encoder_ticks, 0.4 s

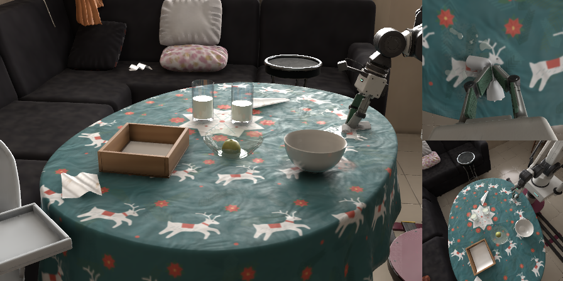R joints -2 3 155 3 71 -9, 411 24 733, 32 6 -94, 18 -98 0, 3. Torso joints 120. Camera 655 1503 1268, 10 -92 -38, -99 -11 1
2029,2084,3808,2084,2857,1945,3,120

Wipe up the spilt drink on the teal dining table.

1999,2136,3796,2075,2854,1977,0,120
